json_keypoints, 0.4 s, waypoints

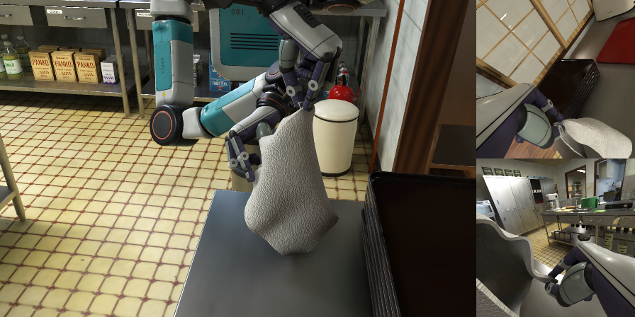R 489 47 911, 71 24 -67, 39 -92 7, 0, tips 17 38 122, 22 56 121, 6 36 87, -9 31 78, -18 32 70. L 517 124 1068, -1 0 -100, -42 -91 1, 0, tips 14 -39 122, 21 -55 121, 6 -34 79, -9 -30 71, -17 -31 63. Camera 1119 109 1321, -85 -12 -51, -14 99 0
{"right": {"points": [404.6, 18.2, 990.8, 485.4, 56.7, 910.2, 493.1, 38.3, 911.6], "thumb": [16.9, 38.5, 122.3], "index": [21.6, 55.6, 121.3], "middle": [6.1, 36.4, 86.9], "ring": [-8.8, 31.2, 78.3], "little": [-18.2, 32.4, 70.0]}, "left": {"points": [518.0, 124.0, 1188.3, 512.6, 114.6, 1068.4, 520.9, 132.7, 1068.2], "thumb": [14.4, -38.8, 122.1], "index": [21.4, -54.9, 121.1], "middle": [6.3, -33.8, 78.6], "ring": [-8.6, -30.2, 71.4], "little": [-17.5, -30.9, 63.4]}}

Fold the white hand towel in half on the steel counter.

{"right": {"points": [413.9, -18.8, 1016.0, 474.7, 34.8, 927.0, 487.1, 19.3, 928.4], "thumb": [16.5, 43.4, 120.7], "index": [20.4, 51.6, 120.1], "middle": [6.2, 35.7, 86.6], "ring": [-8.9, 31.2, 77.6], "little": [-17.6, 32.5, 70.2]}, "left": {"points": [504.9, 125.1, 1187.7, 496.1, 117.6, 1067.8, 508.6, 133.5, 1067.6], "thumb": [16.1, -43.4, 120.6], "index": [20.8, -52.3, 120.5], "middle": [6.3, -33.8, 78.8], "ring": [-8.9, -30.1, 69.7], "little": [-16.6, -31.1, 63.5]}}
